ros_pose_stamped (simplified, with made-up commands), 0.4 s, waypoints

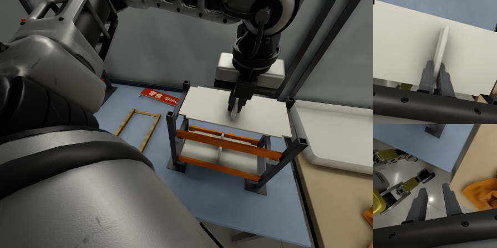R 348 -153 283, -11 20 -97, 91 -36 -18, 28. L 370 163 287, 16 9 -98, 48 -88 0, 8. Base. Head 45 49. Camera 95 55 533, 46 46 -75, 71 -71 0
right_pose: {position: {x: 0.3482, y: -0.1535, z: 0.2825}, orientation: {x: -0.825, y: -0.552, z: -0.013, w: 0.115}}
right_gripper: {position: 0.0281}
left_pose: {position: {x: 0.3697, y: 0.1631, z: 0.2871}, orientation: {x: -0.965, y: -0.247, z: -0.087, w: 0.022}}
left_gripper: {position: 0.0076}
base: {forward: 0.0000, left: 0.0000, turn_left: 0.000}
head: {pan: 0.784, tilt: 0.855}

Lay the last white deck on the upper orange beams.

right_pose: {position: {x: 0.3481, y: -0.1535, z: 0.2826}, orientation: {x: -0.825, y: -0.552, z: -0.013, w: 0.115}}
left_pose: {position: {x: 0.3705, y: 0.1621, z: 0.2508}, orientation: {x: -0.962, y: -0.248, z: -0.108, w: 0.027}}
left_gripper: {position: 0.0005}
base: {forward: -0.0001, left: 0.0000, turn_left: 0.000}
